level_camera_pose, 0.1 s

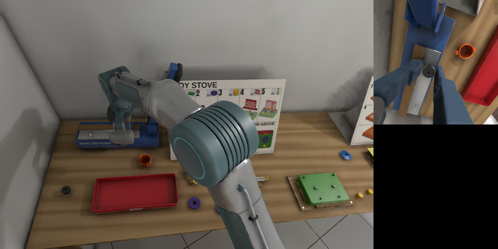R -154 667 470, 0 100 0, 13 0 -99, 31. Base. Camera 752, 7 78 63, 100 -9 0
R462667368500600500513500401031 B500500500

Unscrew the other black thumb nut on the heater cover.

R460667368499600500463500407031
